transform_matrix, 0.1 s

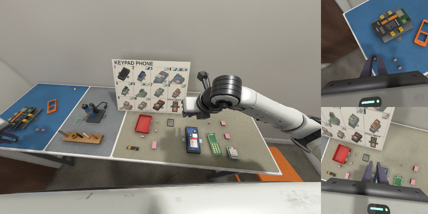R 422 -137 142, 37 10 -92, 4 -99 -10, 16. L 371 732 42, 19 38 -91, 89 -46 0, 17. Base. Head -2 52. Camera 145 -2 559, 62 -2 -79, -3 -100 0
right matrix: 0.929 0.036 0.369 0.422 -0.002 -0.995 0.102 -0.137 0.371 -0.096 -0.924 0.142; gripper: 0.016
left matrix: 0.420 0.887 0.193 0.371 0.803 -0.462 0.376 0.732 0.422 -0.003 -0.906 0.042; gripper: 0.017
base: 0.000 0.000 0.000
head: -0.033 0.907

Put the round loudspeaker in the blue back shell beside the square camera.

left matrix: 0.443 0.874 0.199 0.376 0.794 -0.485 0.367 0.713 0.417 -0.005 -0.909 0.072; gripper: 0.014
head: -0.031 0.907
